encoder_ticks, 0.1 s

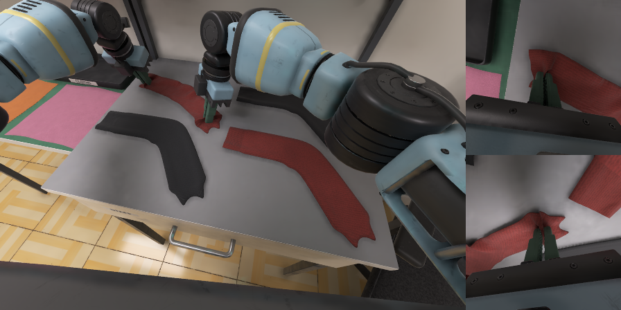R joints 124 -12 -88 37 101 -84 110, 610 106 136, -11 23 -97, -89 -46 -1, 6. L joints 124 32 -88 48 85 -69 10, 759 334 136, 33 -5 -94, -12 -99 0, 3. Torso joints 256. Base. Head 5 55. Camera 230 6 504, 57 5 -82, 8 -100 0
3457,1912,1049,2466,3192,1092,3305,6,3454,2411,1043,2599,3015,1259,2164,3,256,0,0,2048,2103,2673

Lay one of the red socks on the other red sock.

3473,1905,1059,2460,3195,1068,3305,1,3466,2438,1040,2680,3003,1242,2220,2,256,0,0,2048,2102,2673
